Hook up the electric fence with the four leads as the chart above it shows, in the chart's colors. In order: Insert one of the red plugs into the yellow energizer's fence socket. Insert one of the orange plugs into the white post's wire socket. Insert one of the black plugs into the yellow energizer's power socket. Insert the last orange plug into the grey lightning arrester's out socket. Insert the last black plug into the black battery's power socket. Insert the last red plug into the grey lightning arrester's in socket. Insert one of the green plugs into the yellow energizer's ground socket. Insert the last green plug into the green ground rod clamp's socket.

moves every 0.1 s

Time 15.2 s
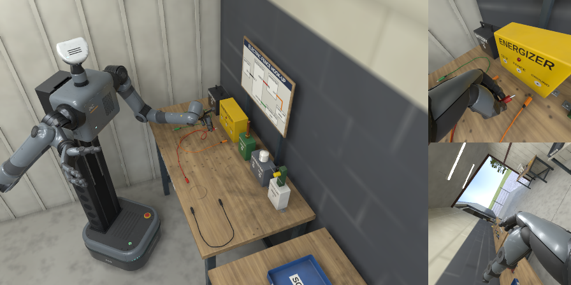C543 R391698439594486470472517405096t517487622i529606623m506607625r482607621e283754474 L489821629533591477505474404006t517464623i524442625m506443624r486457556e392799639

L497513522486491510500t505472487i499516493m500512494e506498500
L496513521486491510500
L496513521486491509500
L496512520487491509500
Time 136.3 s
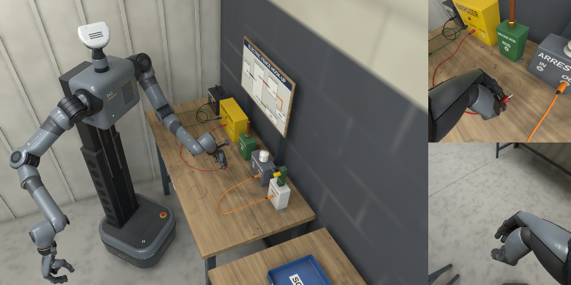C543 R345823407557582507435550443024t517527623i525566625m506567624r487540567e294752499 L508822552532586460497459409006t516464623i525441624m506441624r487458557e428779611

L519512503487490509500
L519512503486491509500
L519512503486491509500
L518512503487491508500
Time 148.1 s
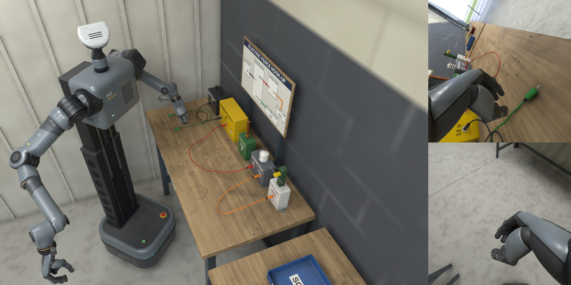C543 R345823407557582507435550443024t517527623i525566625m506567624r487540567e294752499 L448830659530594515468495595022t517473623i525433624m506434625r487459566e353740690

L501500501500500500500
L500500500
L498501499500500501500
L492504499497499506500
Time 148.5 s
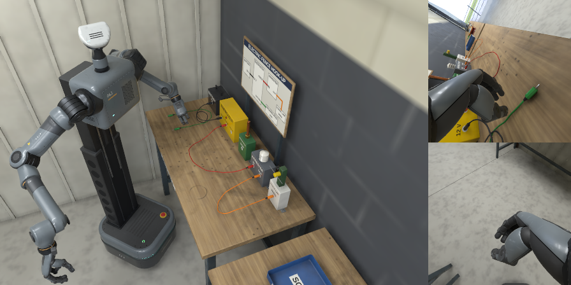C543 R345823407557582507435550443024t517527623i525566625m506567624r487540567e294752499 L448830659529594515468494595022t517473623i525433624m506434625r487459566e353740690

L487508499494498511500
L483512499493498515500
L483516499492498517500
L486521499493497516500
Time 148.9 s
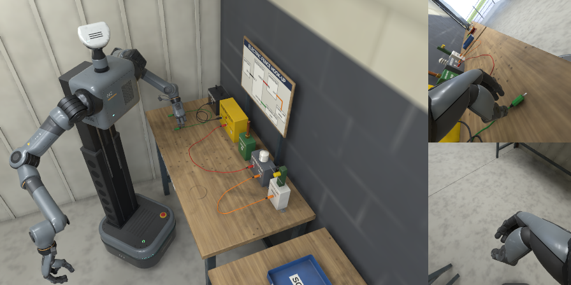C543 R345823407557582507435550443024t517527623i525566625m506567624r487540567e294752499 L441835658509599506466497594022t517473623i525433624m506434625r487459566e357739694

L490523499494498513500
L495518499496499508500
L499511500
L500506500
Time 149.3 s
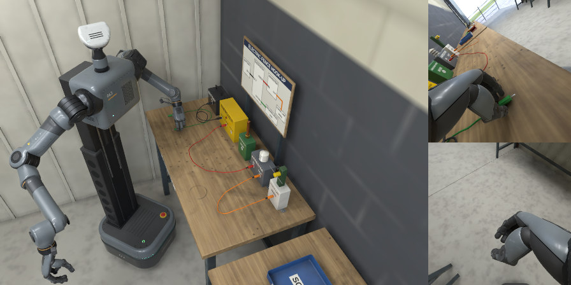C543 R345823407556582507435550443024t517527623i525566625m506567624r487540567e294752499 L438843658496600500465498594022t517473623i525433624m506434625r487459566e363743695

L500503500
L499503501
Lm500498501
Li500500501
hold
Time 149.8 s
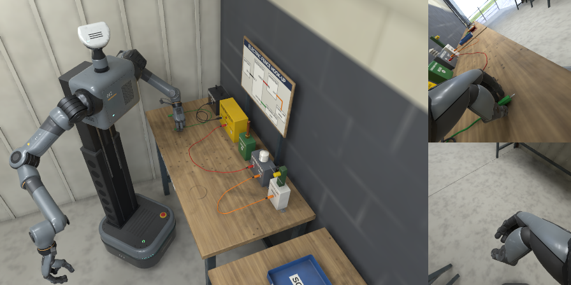C543 R345823407557582507435550443024t517527623i525566625m506567624r487540567e294752499 L438843657497600500465499594022t517473623i525434624m506435624r487459566e363744695

L499502501
L499501501m500497501
L498499500
L498500500
L499502500
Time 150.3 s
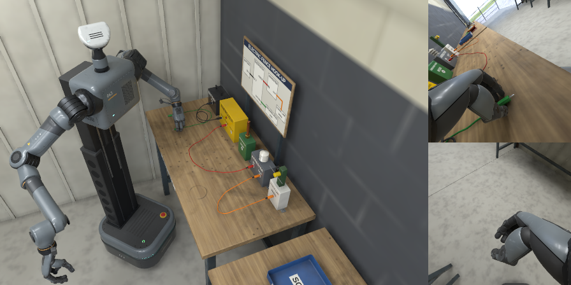C543 R345823407557582507435550443024t517527623i525566625m506567624r487540567e294752499 L437843657497600500465499594023t517473623i525433625m506433625r487459566e362743695

hold
Lm500499501
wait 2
L500502501500500500500t500496500i499506499m500504500
L500503501499500500500m500505500
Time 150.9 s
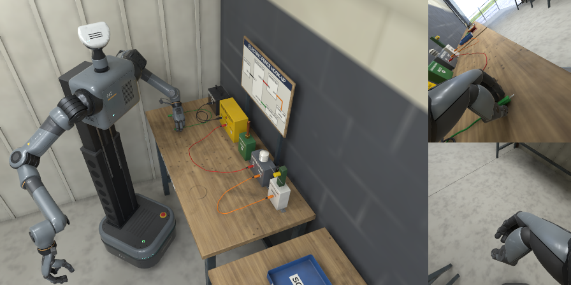C543 R345823407557582507435550443024t517527623i525566625m506567624r487540567e294752499 L437843657497600500465499594019t517471623i525436625m506434624r487459566e362743695

Li499506500
Lt500497500i500504500m500504500
Lt500497500i500504500m500504500
Lt500496500i499505500m500504500
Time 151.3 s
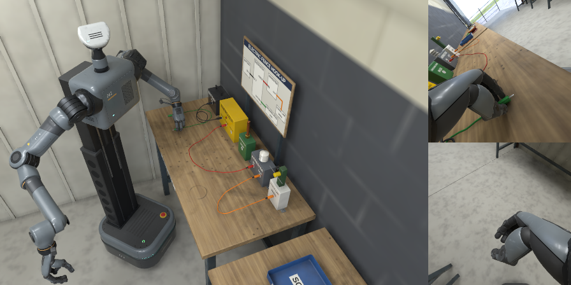C543 R345823407557582507435550443024t517527623i525566625m506567624r487540567e294752499 L437843657497600499465500594012t517469624i525441625m506440624r487459566e362744695

Lt500501500i500502500m500504500
Lt500501500i500500499m500504500
Lt501492498i500505498m500502499
Lt502476492i499513496m500508496r500500498
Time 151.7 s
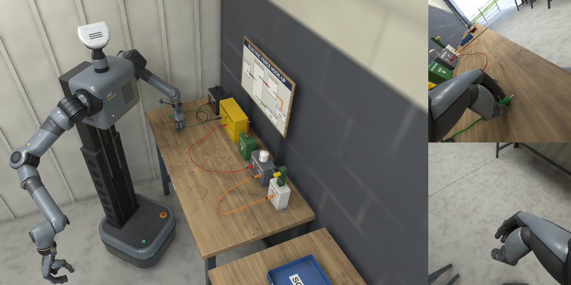C543 R345823407557582507435550443024t517527623i525566625m506567624r487540567e294752499 L437843657497600499465500594010t517469624i524442624m506442624r487459566e362744695

Lt505462483i498520492m500514492r500500497
Lt506459479i498521491m500517491
Li498522490m500518490r500500497
Lr500500497
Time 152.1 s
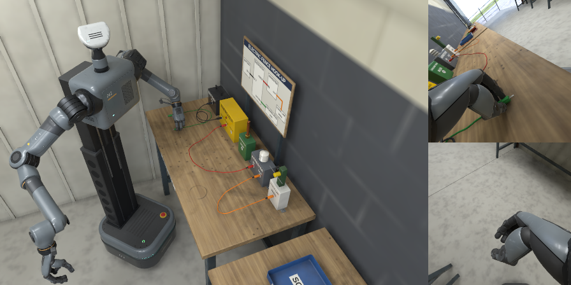C543 R345823407557582507435550443024t517527623i525566625m506567624r487540567e294752499 L437843657497600499465500594006t516466623i524443625m506442624r487459563e362744695

hold
Lr500500497
L500501501
L501491500500498500500
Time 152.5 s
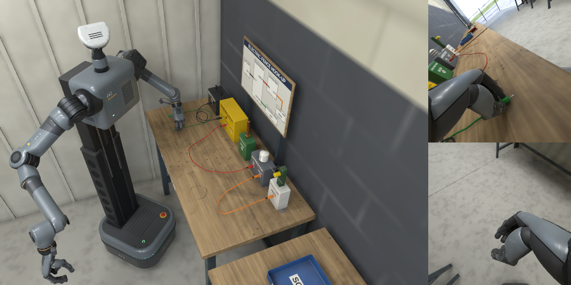C543 R345823407557582507435550443024t517527623i525566625m506567624r487540567e294752499 L437843657497600499464500593006t516465623i524443625m506442624r487459559e362744695

L503480499500496500500i498523489r500499497
L506477496499490499500
L510480494499484499500
L512482492498481500500e483504487
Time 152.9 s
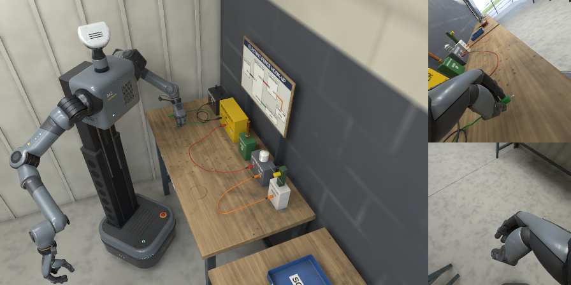C543 R345823407557582507435550443024t517527623i525566625m506567624r487540567e294752499 L440834655497600497448501586006t516465623i524443625m506442624r487458557e358740694

L513483492498481500500
L512484493498481499500
L512484493499481499500
L512484493499481499500
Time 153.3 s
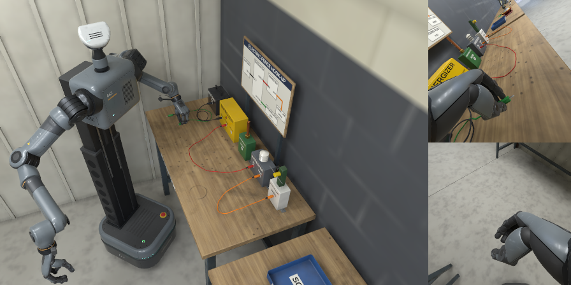C543 R345823407556582507435550443024t517527623i525566625m506567624r487540567e294752499 L446827652499600494426503567006t516465623i524443625m506442624r487458557e350743687

L512484492498481500500
L512484492498481500500
L513486492498481500500
L512489492498481500500
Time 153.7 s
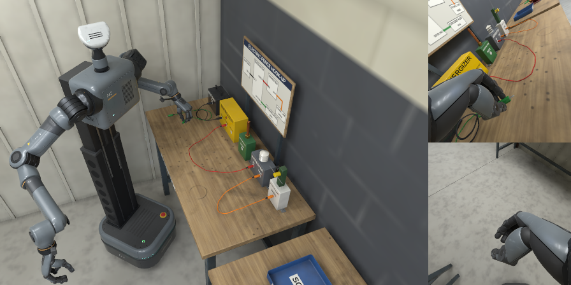C543 R345823407557582507435550443024t517527623i525566625m506567624r487540567e294752499 L451820649501600491410505543006t516465623i524443625m506442624r487458557e344751675

R500500500 L512492493498481500500e495517474
L512495493498481501500e499513483
L512497493498481501500e502513487
L512498493498481501500e503513487
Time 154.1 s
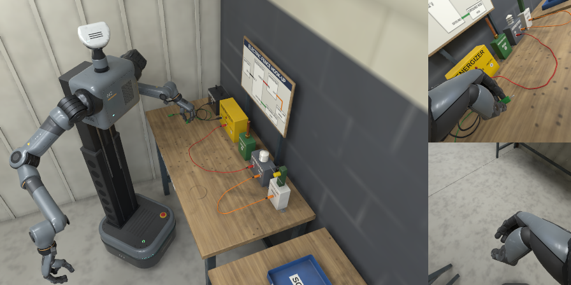C543 R345823407557582507435550443024t517527623i525566625m506567624r487540567e294752499 L456818646502599488401504516006t516465623i524443625m506442624r487458557e343757666

L513498493498481501500e505514487
L512498493498481501500e507514487
L512497493498481501500e508514488
L512497493498481501500e510514491
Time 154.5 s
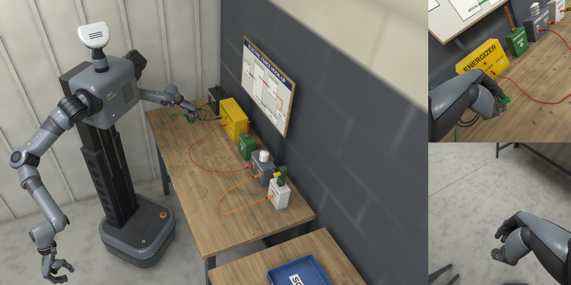C543 R345823407557582507435550443024t517527623i525566625m506567624r487540567e294752499 L461817643504599486401502487006t516465623i524443625m506442624r487458557e346763661

L512498493497480501500e512514494
L512500493497480502500e514514496
L512500493497481502500e517514498
L513501493497482502500e520514502
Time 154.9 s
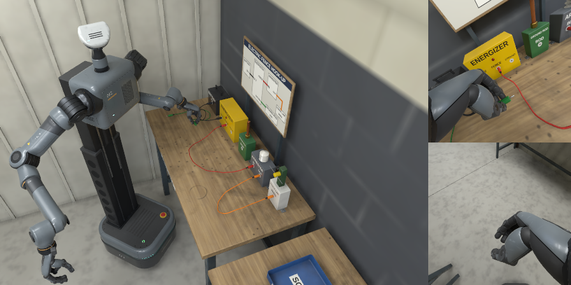C543 R345823407557582507435550443024t517527623i525566625m506567624r487540567e294752499 L466817639506598483409498459006t516465623i524443625m506442624r487458557e352770659

L513501493497481502500e523515504
L512502493497481502500e525514505
L512502493497481503500e527513505
L512503493497481503500e529513506
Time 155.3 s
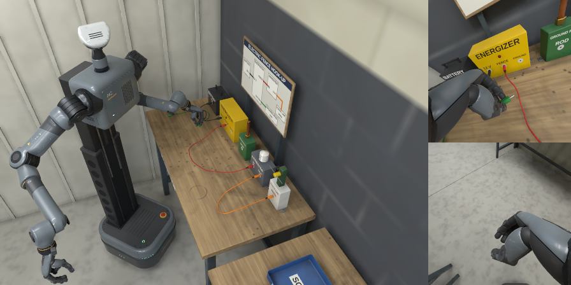C543 R345823407557582507435550443024t517527623i525566625m506567624r487540567e294752499 L472817636508598480424493435006t516465623i524443625m506442624r487458557e363776661

L512502494497481503500e530512505
L512502494497482503500e531511504
L513502494497482503500e529512495
L513503493496481503500t508462480r500499500e526513488
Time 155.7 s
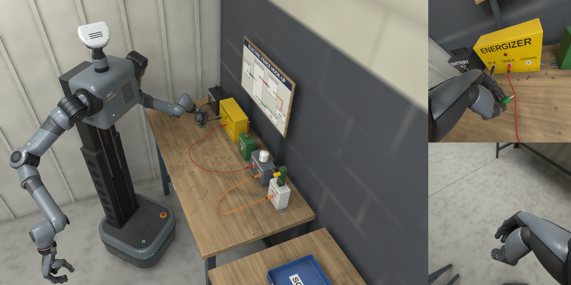C543 R345823407557582507435550443024t517527623i525566625m506567624r487540567e294752499 L477819633509597477445486417006t516465623i524443625m506442624r487458557e375781661

L512504493496481503500e527511489
L512506493497481503500e526511486
L512507493497482504500e526509486
L512508493496482504500e526507489
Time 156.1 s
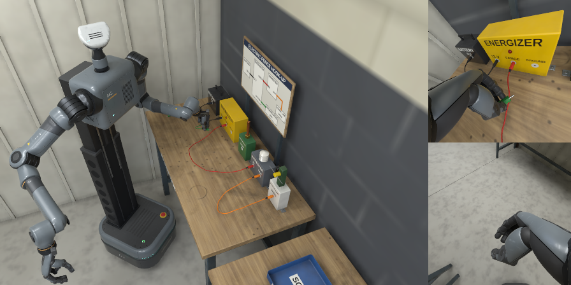C543 R345823407557582507435550443024t517527623i525566625m506567624r487540567e294752499 L482821630511596475471479407006t517466623i524443625m506443624r486457557e386785655

L512509494496482504500e527505492
L512509494496482504500e526504491
L512509493496482504500e523504486
L512509493495481504500e523502487
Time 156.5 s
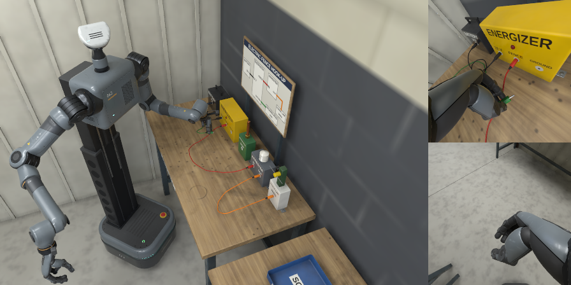C543 R345823407557582507435550443024t517527623i525566625m506567624r487540567e294752499 L487825627513595472499472404006t517466623i524443625m506443624r486457557e397787651

L512509493495481504500e523501489
L512509494496482504500e524500492
L512509494496483504500e522500491
L510507496497486503500e517499492
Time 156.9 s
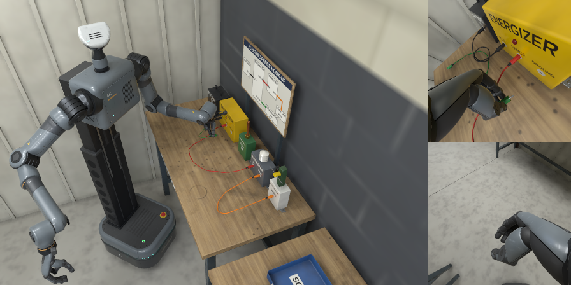C543 R345823407557582507435550443024t517527623i525566625m506567624r487540567e294752499 L493829624515594469526466409006t517466623i524443625m506443624r486457557e407787646

L506505496498490502500e511499495
L503502498499495501500
hold
hold
hold
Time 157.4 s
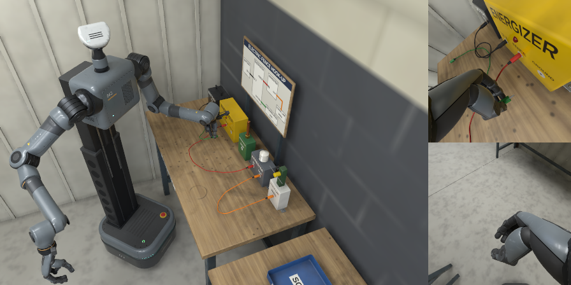C543 R345823407557582507435550443024t517527623i525566625m506567624r487540567e294752499 L494830623515594469532466412006t517466623i524443625m506443624r486457557e410787645

L509500504499499500500
L518500508
L525500511500499499500
L527500513500498499500
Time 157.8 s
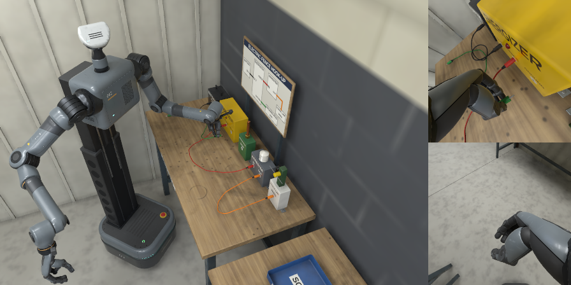C543 R345823407557582507435550443024t517527623i525566625m506567624r487540567e294752499 L500830626516594469533465412006t517466623i524443625m506443624r486457557e416786645

L525499512
L521499510
L515499507
L510500504
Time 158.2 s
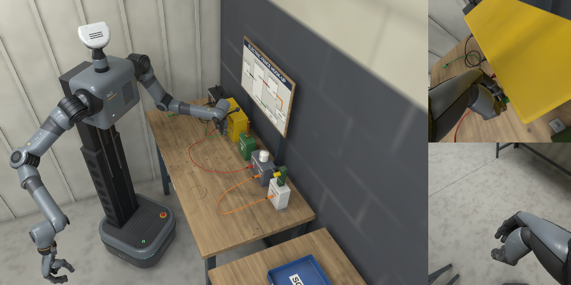C543 R345823407557582507435550443024t517527623i525566625m506567624r487540567e294752499 L510830630516593469534465413006t517466623i524443625m506443624r486457557e423784644

L507500502
L505500502
L504500502
L503500501
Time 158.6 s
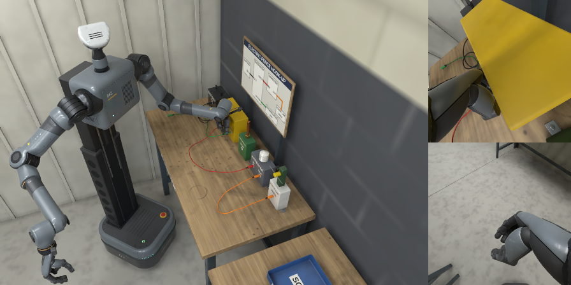C543 R345823407557582507435550443024t517527623i525566625m506567624r487540567e294752499 L512830630517593469534465413006t517466623i524443625m506443624r486457557e425783644

L502500501
hold
hold
L504500502
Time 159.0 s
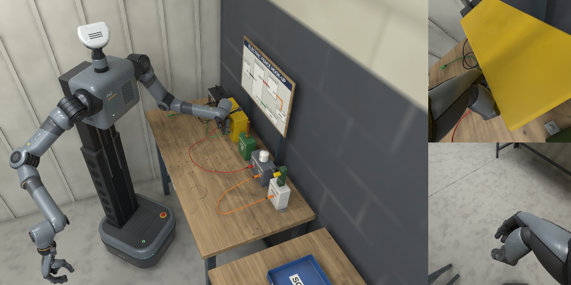C543 R345823407557582507435550443024t517527623i525566625m506567624r487540567e294752499 L512830630517593469534465413006t517466623i524443625m506443624r486457557e425783644

L506500503
L508500503
L510500503500500499500
L510500503
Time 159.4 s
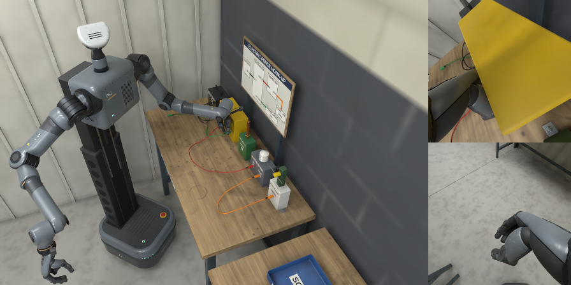C543 R345823407557582507435550443024t517527623i525566625m506567624r487540567e294752499 L514830631516593468534465413006t516465623i524443625m506443624r486457557e427782644

L510499503501500498500
L510499503
hold
Lt508462479
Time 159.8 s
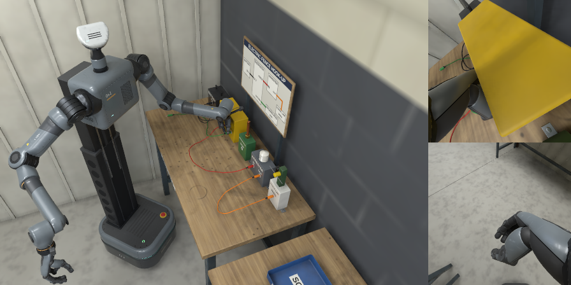C543 R344823407557582507435550443024t517527623i525566625m506567624r487540567e294752499 L514830632517594469534465413006t514465623i524443625m506443624r486457557e428782644

hold
hold
L508500502500501498500
L508500502500502497500e500499506
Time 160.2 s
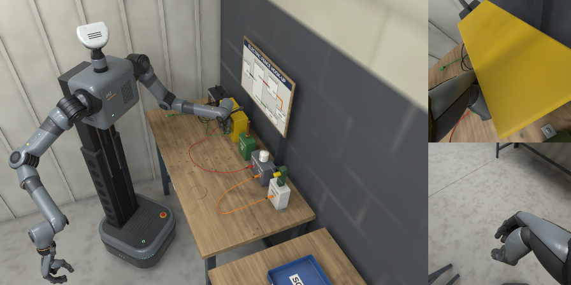C543 R344823407557582507435550443024t517527623i525566625m506567624r487540567e294752499 L514830632517594469533465413005t512465622i524444625m506442624r486457557e427782644

L507500502501503497500
L507500502501503498500
hold
hold
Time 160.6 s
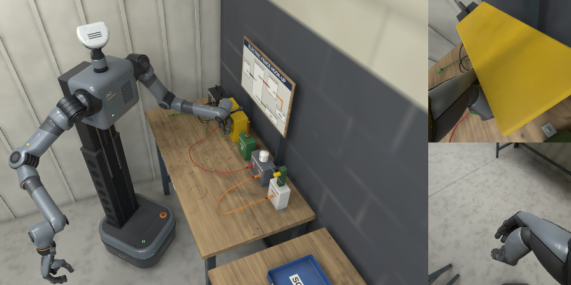C543 R344823407557582507435550443024t517527623i525566625m506567624r487540567e294752499 L514830632517594469530465411005t512465622i524444625m506442624r486457557e427782646

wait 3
L508500501500499499500
hold
hold
L509499502
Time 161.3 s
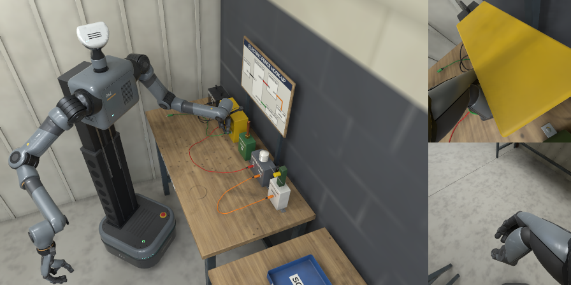C543 R344823407557582507435550443024t517527623i525566625m506567624r487540567e294752499 L515830632517594469531465412005t512465622i524444625m506442624r486457557e427782646

hold
hold
hold
L504499501500500499500t509468485i499518492m500515492r500500499
L500499500500500500500t508475490i499514494m500512494r500499499
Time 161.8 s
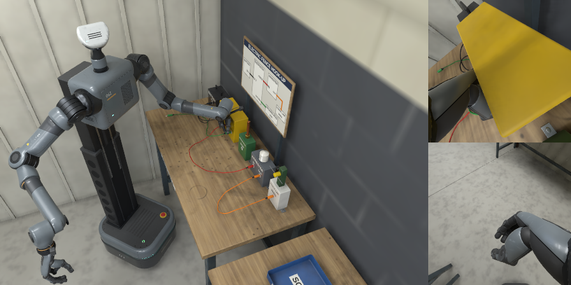C543 R344823407557582507435550443024t517527623i525566625m506567624r487540567e294752499 L515829632518593469531465412000t513458620i524448623m506444623r486457557e427782646

Lt506489496i499506497m500506497
L499505498t504500500i500501499m500500501
L499506498499499501500t503505502i500499500m500498501
L500507497499497502500i500499501m500498501r500501502
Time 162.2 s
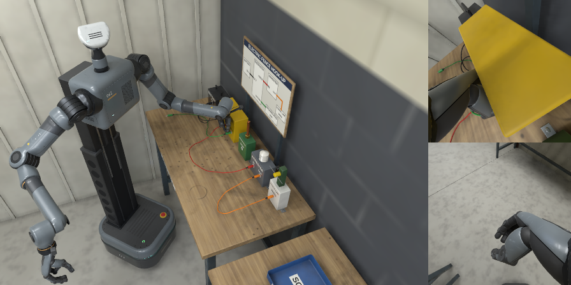C543 R345823407557582507435550443024t517527623i525566625m506567624r487540567e294752499 L515829632518593469532465412000t515457620i524448623m506446623r486456556e427782646

L501507496499496502500t502504502m500498501
L501507496499496502500t502503502i500499501r500501502
L502507496499496502500t502504502r500501502
R501500500 L502508494499496502500i500498501m500499500r500501502
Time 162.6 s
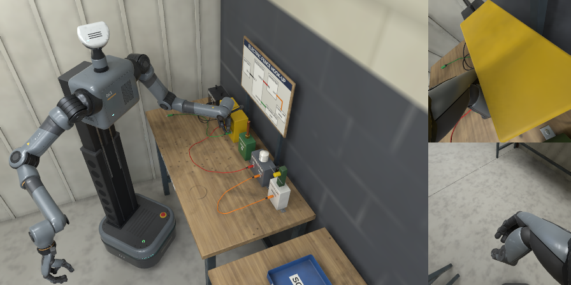C543 R345823407557582507435550443024t517527623i525566625m506567624r487540567e294752499 L515829632518593469538464415000t516459621i524448624m506443624r487458558e428782644

L501508494t501505501r500501503
L499508494t501505502
L498508494r500501502
L497508493t501505502r500501502
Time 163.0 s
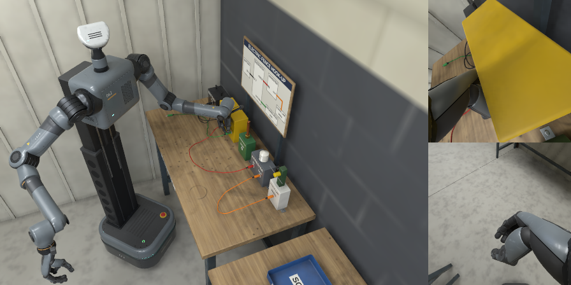C543 R345823407557582507435550443024t517527623i525566625m506567624r487540567e294752499 L514829632518593469540464415000t517460621i524446624m506443624r487459561e428782643

L496508493i500499500
L495508493
L497507494r500500501
L499505496m500499501
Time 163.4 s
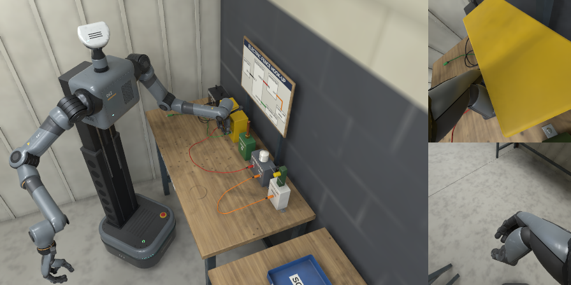C543 R345823407557582507435550443024t517527623i525566625m506567624r487540567e294752499 L513830631518593469540464416006t518465623i524443625m506442624r487460563e427783643

R502500499 L500503498
Lr500500501
L499503498500500501500
Li500502500m500501500
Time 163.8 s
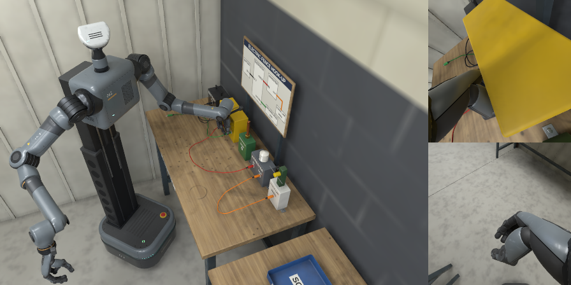C543 R345823407557582507435550443024t517527623i525566625m506567624r487540567e294752499 L513830631517594469540465416007t517465623i524443625m506441625r487460564e427783643

hold
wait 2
L499505497
hold
L499505497
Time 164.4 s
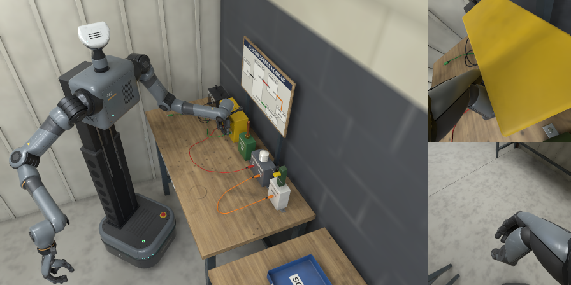C543 R345823407557582507435550443024t517527623i525566625m506567624r487540567e294752499 L513831630517594469540465416008t517466623i525441626m506442625r487460564e427783643

L500503498
L501501499
L501500500
L500499500
